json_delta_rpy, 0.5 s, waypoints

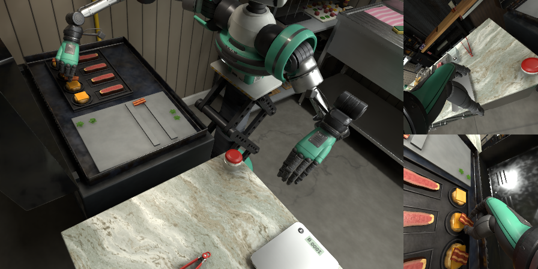R 623 -360 63, 21 -13 -97, 53 85 0, 10, tips 15 29 125, 16 63 125, 6 45 65, -10 42 59, -22 41 53. L 322 495 194, 0 0 -100, -100 0 0, 96, tips 15 12 123, 21 -106 124, 4 -106 125, -13 -107 122, -28 -104 102. Base. Camera 943 668 848, -52 -46 -72, -76 64 14

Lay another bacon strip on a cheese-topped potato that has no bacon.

{"right": {"position": {"x": -1.5, "y": 0.4, "z": -10.4}, "rotation": {"roll": -0.2, "pitch": -0.1, "yaw": 0.0}, "grip": 0.00, "thumb": {"thumb_x": 0.9, "thumb_y": 6.7, "thumb_z": -1.3}, "index": {"index_x": 0.9, "index_y": -6.9, "index_z": -1.8}, "middle": {"middle_x": 0.0, "middle_y": 0.0, "middle_z": -0.1}, "ring": {"ring_x": -0.1, "ring_y": -0.6, "ring_z": 0.6}, "little": {"little_x": 0.5, "little_y": -0.8, "little_z": 0.5}}, "left": {"position": {"x": -0.3, "y": 0.3, "z": -0.3}}}
